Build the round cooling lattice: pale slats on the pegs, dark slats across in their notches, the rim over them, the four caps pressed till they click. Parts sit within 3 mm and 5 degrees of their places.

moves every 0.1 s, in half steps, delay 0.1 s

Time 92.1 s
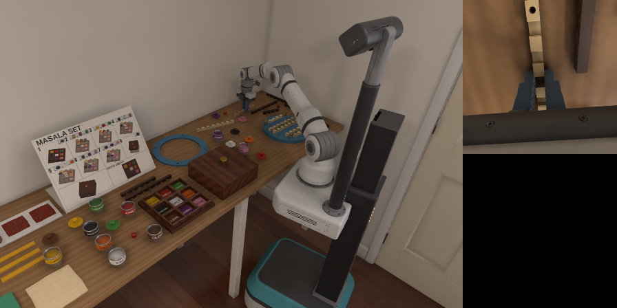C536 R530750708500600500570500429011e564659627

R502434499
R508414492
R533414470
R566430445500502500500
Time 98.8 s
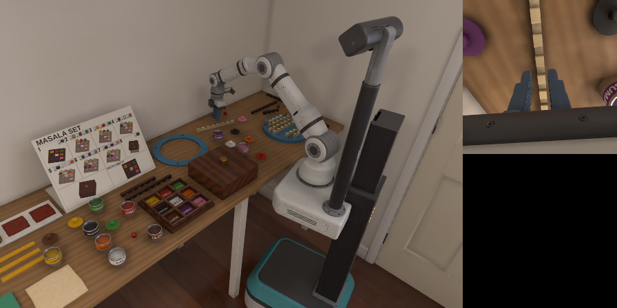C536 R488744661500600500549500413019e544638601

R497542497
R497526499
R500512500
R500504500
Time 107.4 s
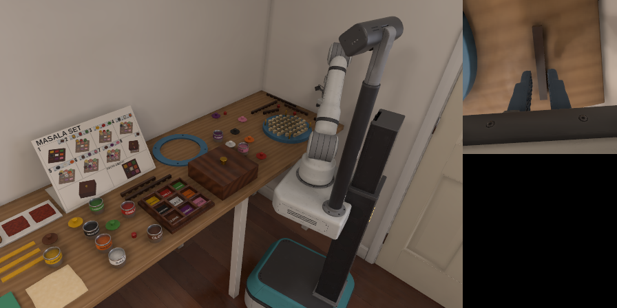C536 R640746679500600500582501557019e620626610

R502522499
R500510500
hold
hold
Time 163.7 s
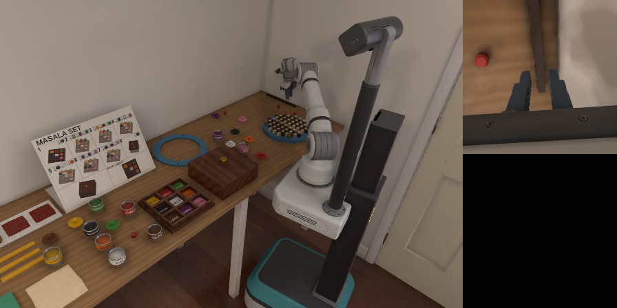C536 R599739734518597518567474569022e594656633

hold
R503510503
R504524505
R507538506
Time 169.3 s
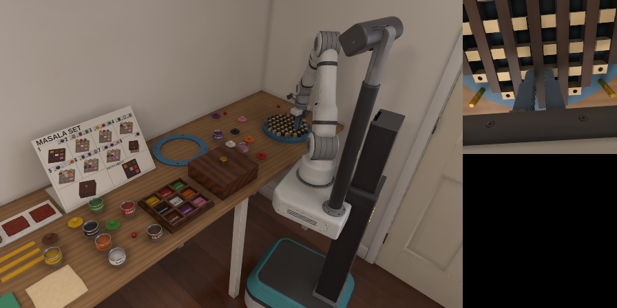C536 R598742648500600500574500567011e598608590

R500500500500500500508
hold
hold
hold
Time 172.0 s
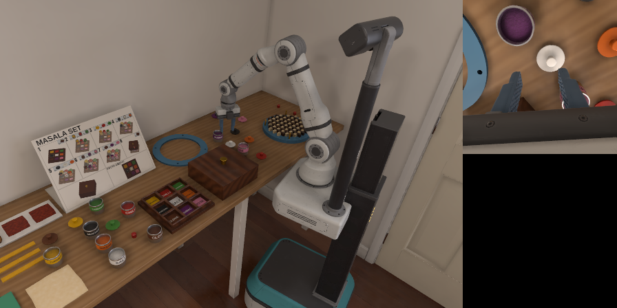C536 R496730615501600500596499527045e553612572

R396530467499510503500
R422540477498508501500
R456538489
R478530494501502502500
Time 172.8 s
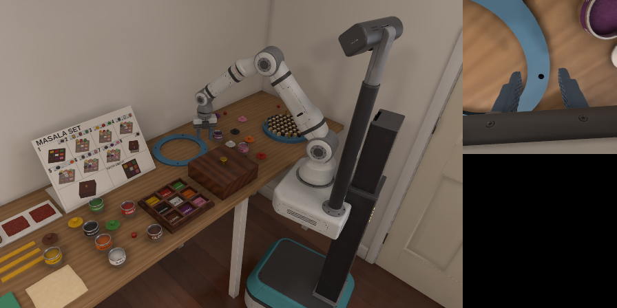C536 R475739608500600500598500520045e540621573

R498514501
R498530501
R496546502
R496552502
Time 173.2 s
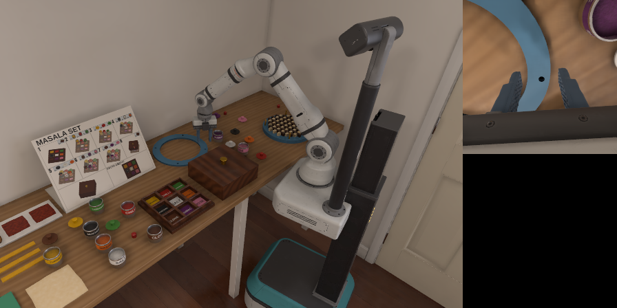C536 R475743608500600500598500520045e537624574

R498544501
R500528500
R500512500
hold
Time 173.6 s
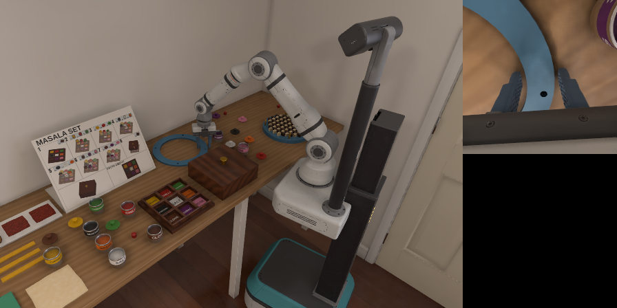C536 R475751609500600500598500520045e534628576

hold
R502498499500500500460
R502498499500500500460
R500500500500500500460
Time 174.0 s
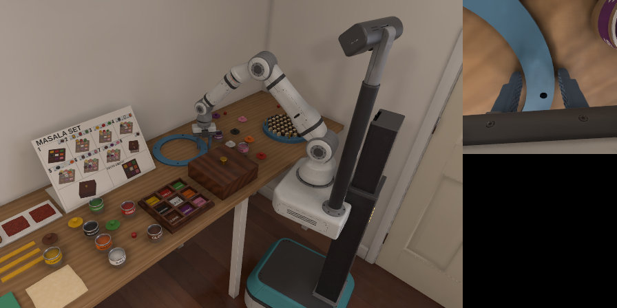C536 R475751609500600500598500520039e535627576

R500500500500500500461
hold
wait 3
R500486500
R501466502
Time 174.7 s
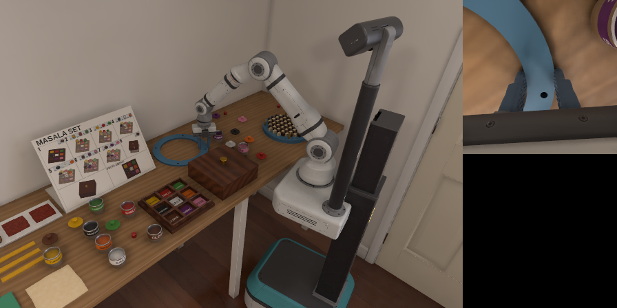C536 R475751609500600500598500520034e535627576

R503430501
R511406504499502503500
R547410517499514503500
R586432532500526500500
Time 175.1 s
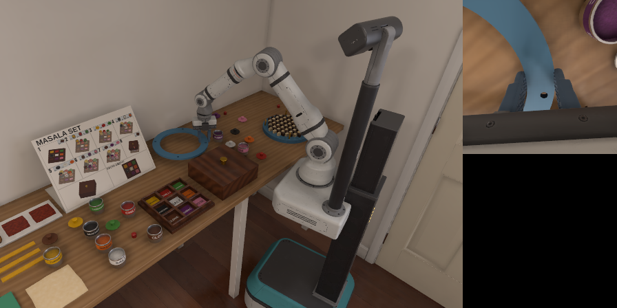C536 R476736609500600500598500519034e544619573

R612460543500538500500
R620482546500544500500
R623496547500552500500
R625500546500556500500
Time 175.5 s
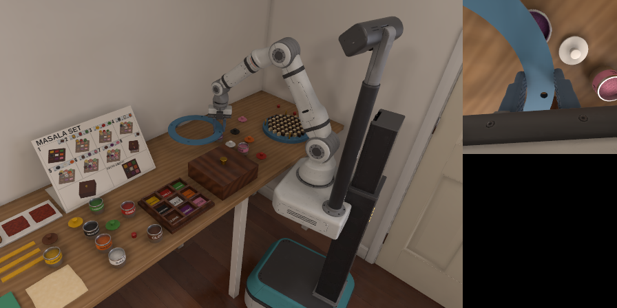C536 R499729618500600500600500491034e559610574

R627500541500560500500
R627500537500562500500
R629500531500562500500
R630500524500564500500
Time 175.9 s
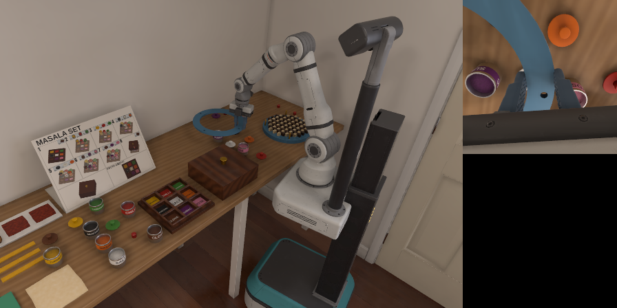C536 R526729627500600500586500449034e572605575

R632500519500564500500
R632500513500562500500
R630500509502558499500
R631500504501556497500
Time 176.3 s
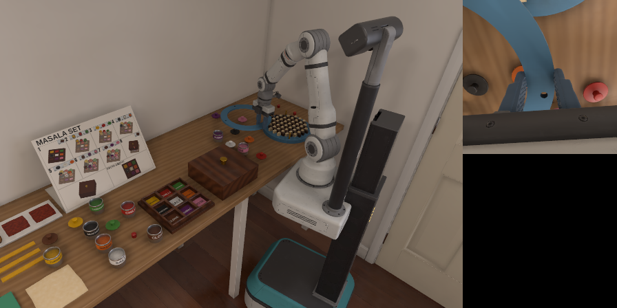C536 R553729630499600499554500416034e584602572

R632502502501550497500
R627504502502544499500
R611508500502534499500
R590512500501524497500
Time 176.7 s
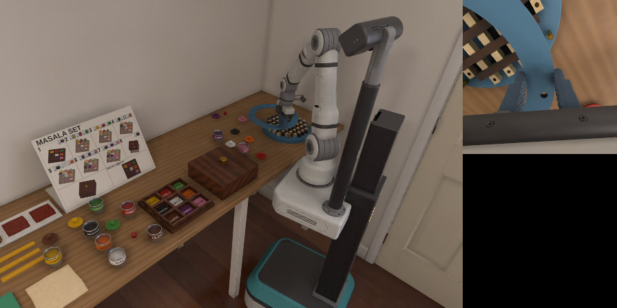C536 R580730630499600500522500402034e594600570

R557514501501512497500
R531514502
R514510503502502499500
hold
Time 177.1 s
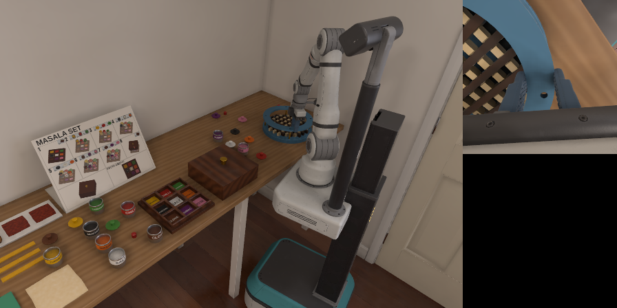C536 R591733630500600500514500401034e596600572

hold
hold
R498508501
R499520503
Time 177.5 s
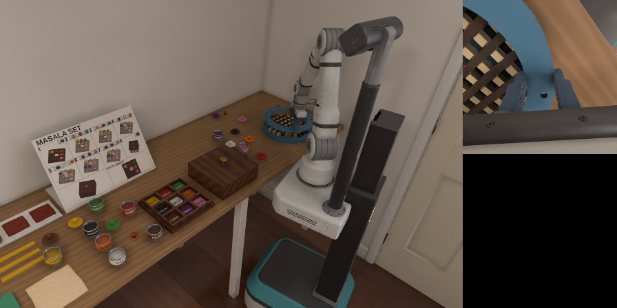C536 R591734630500600500513500401034e596601573

R499524503
R500520500
R499518498
R500518500
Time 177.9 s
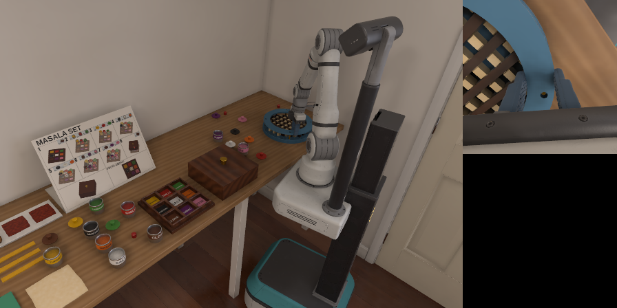C536 R591739631500600500513500401034e596602578

R501516502
R501514502
R500508500
hold
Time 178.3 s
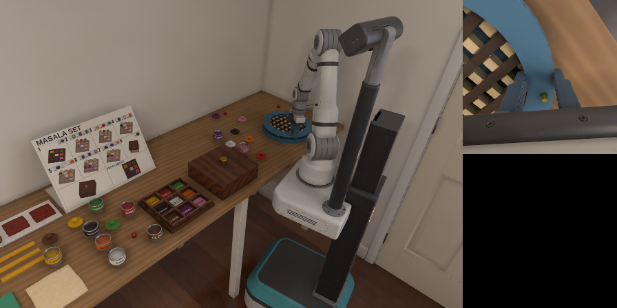C536 R591741631500600500513500401034e596603580

hold
R500502500500498500511
hold
R500502500500500500500
hold
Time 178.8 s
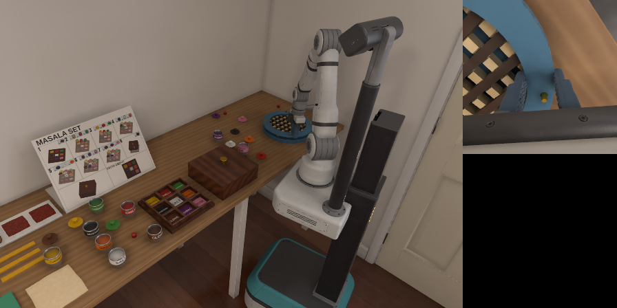C536 R591742631500600500514500401040e595604581

hold
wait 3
R500488500
R500472504
R504454524500498500500
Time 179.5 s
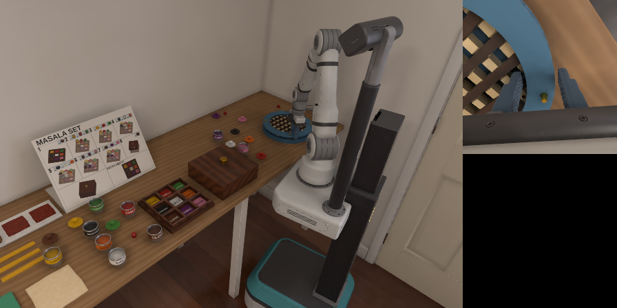C536 R591740631500600500514500401045e596603578

R509446551500494500497
R516454582500488500500
R519472605500484500500
R521488619500480500497
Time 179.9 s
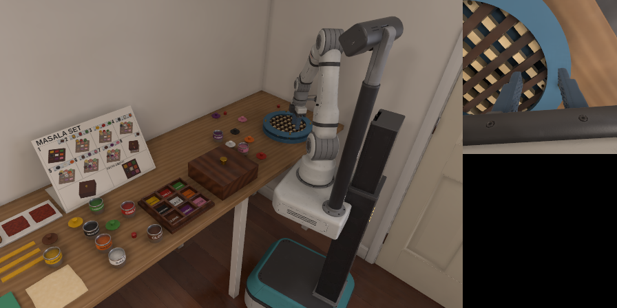C536 R593730643500600500520500402042e597604581

R522496621500476500494
R521498619502474499500
R521500619502476499497
R522500621502476499500
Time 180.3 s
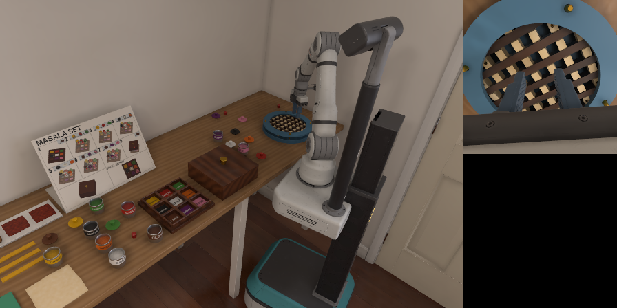C536 R598729668500600500536500407033e599613597

R524504620500476500497
R521510615500478500500
R520518607503482501500
R516528587503486501500
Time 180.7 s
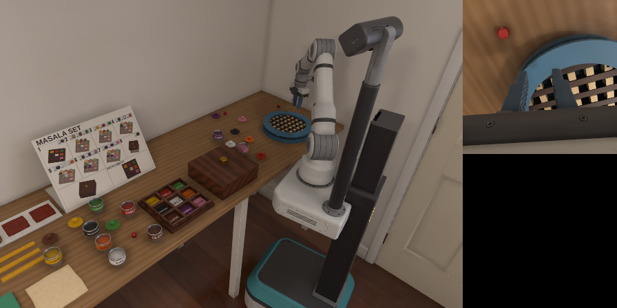C536 R603731693500600499551499414030e601627614

R512536562502490499500
R507534536
R502526514
R500512504
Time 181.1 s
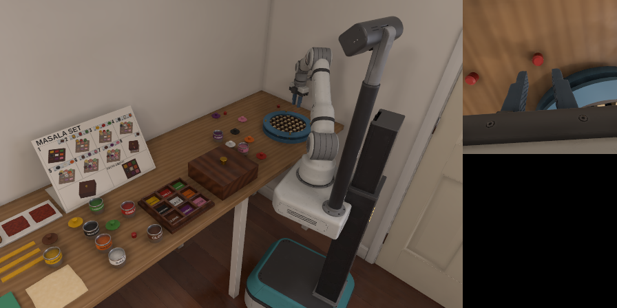C536 R605738704500600500556499417030e602636621

R500504500
hold
hold
R500512500
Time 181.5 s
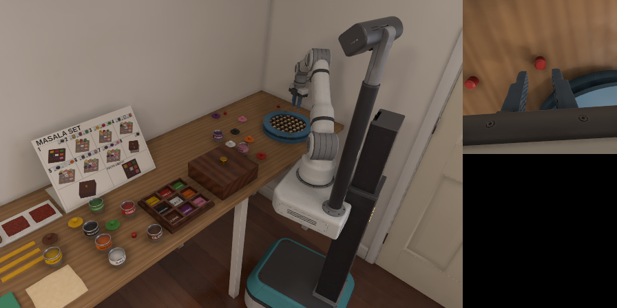C536 R605739704500600500556500417030e602636621

R501528502
R503544501
R503548501
R502542499
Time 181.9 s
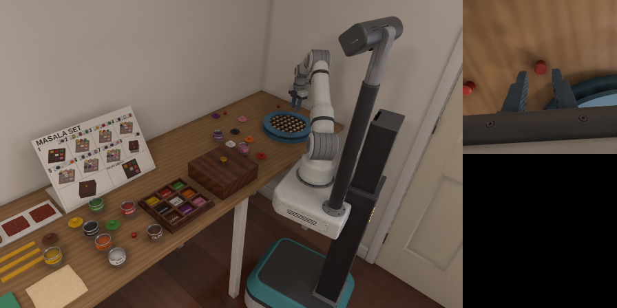C536 R605745705500600500556500417030e602640624

R500526500
R500512500
hold
hold
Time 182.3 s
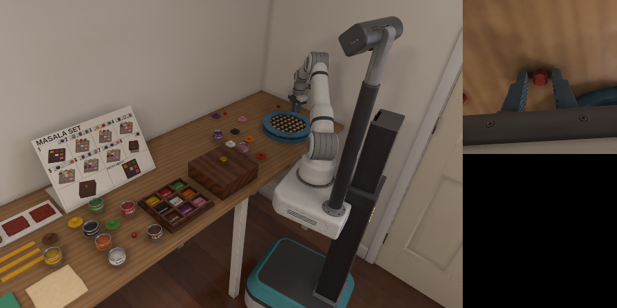C536 R605751705500600500556500417030e602641625

R499498498500500500470
hold
R500500500
hold
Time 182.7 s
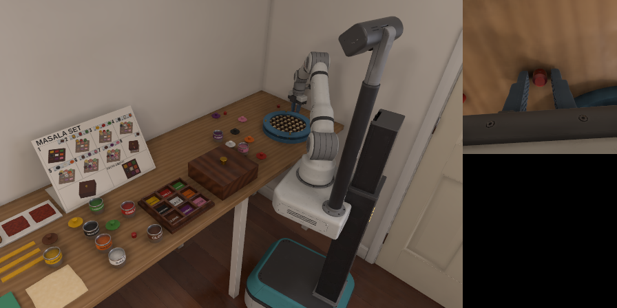C536 R605750704500600500556500417018e602641625

hold
hold
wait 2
R500486500
R500468500
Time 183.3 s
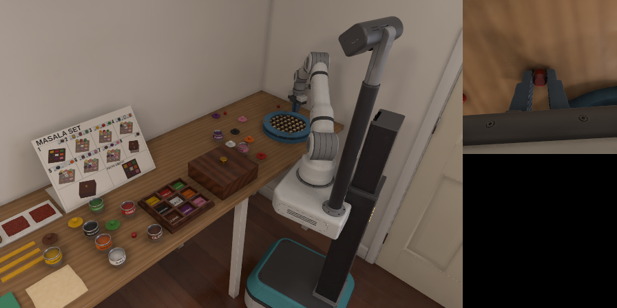C536 R605750705500600500556500417017e602641625

R500438500
R498420494500496500500
R481420482500478500500
R464436468500456500500
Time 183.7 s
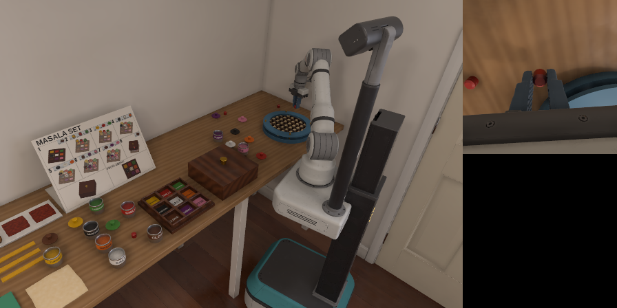C536 R604735703500600500561500421017e601633619

R453462462500440500500
R451484458500434500500
R451500458498436501500
R453504457498446501500
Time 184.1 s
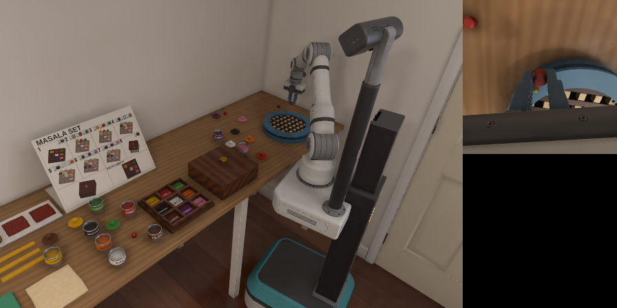C536 R594730695500600500589500455017e597625612

R464506468500466500500
R479506481
R490504491
R497502497
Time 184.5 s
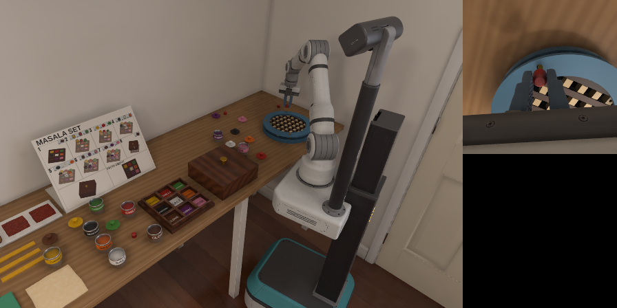C536 R588732690500600500595500469017e594623610

hold
hold
R502510499
R504520498498500501500
R502524499
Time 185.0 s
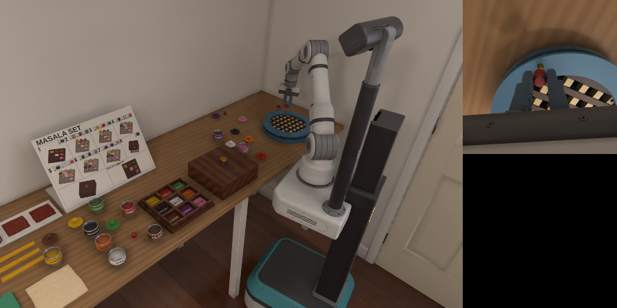C536 R588733690500600500595500469017e594624611

R501520502
R500518500
R502518499
R502518499
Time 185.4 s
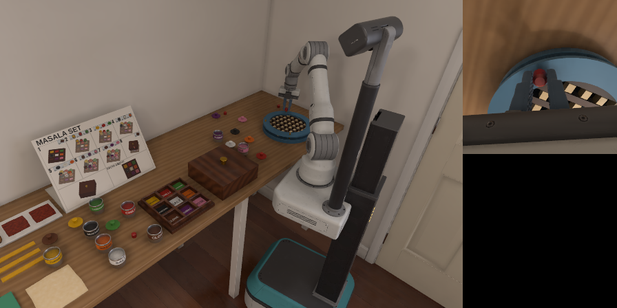C536 R589737690500600499595500469017e594626613

R500514500
R500512500
hold
hold
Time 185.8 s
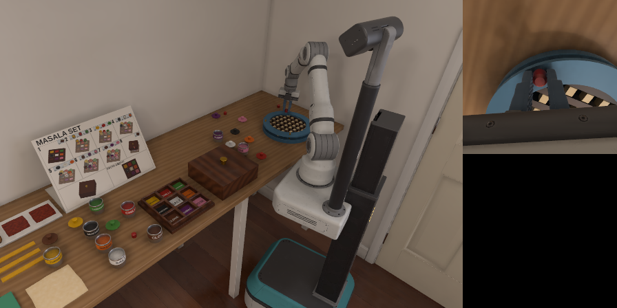C536 R589738690499600500595501469017e594626613

R500504500
R500498500
R500496500
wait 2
R500496500500500500510
R500496500500500500509
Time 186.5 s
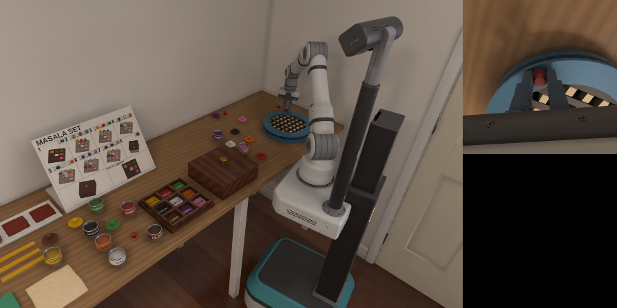C536 R589738690499600500595500469017e594626613

hold
hold
hold
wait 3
R500486504
